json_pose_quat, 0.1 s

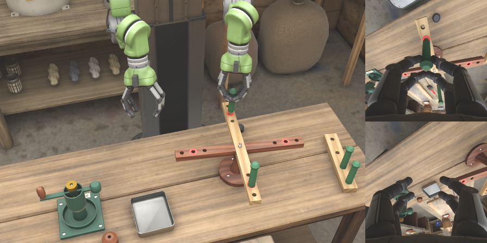R 381 -198 1002, 34 0 -94, 43 89 15, 55, tips 19 -35 146, 18 36 147, -18 35 146, -18 -35 147. L 414 73 1027, 23 -11 -97, 40 92 -1, 13, tips 18 15 146, 18 -14 146, -18 -5 143, -18 5 143. Base. Camera 1383 -349 2003, -67 18 -72, 26 97 0
{"right": {"position": [0.381, -0.198, 1.002], "rotation": [0.169, 0.229, 0.958, 0.039], "gripper": 0.055, "thumb": [0.019, -0.035, 0.146], "index": [0.018, 0.036, 0.147], "middle": [-0.018, 0.035, 0.146], "ring": [-0.018, -0.035, 0.147]}, "left": {"position": [0.414, 0.073, 1.027], "rotation": [0.124, 0.201, 0.971, -0.029], "gripper": 0.013, "thumb": [0.018, 0.015, 0.146], "index": [0.018, -0.014, 0.146], "middle": [-0.018, -0.005, 0.143], "ring": [-0.018, 0.005, 0.143]}, "base": [0.000, 0.000, 0.000]}

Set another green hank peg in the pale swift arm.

{"right": {"thumb": [0.019, -0.036, 0.146], "middle": [-0.018, 0.036, 0.146], "ring": [-0.018, -0.036, 0.147]}, "left": {"position": [0.411, 0.073, 1.016], "rotation": [0.137, 0.200, 0.970, -0.030], "gripper": 0.000, "thumb": [0.018, -0.001, 0.139], "index": [0.018, 0.007, 0.136], "middle": [-0.018, 0.009, 0.136], "ring": [-0.018, -0.009, 0.136]}}
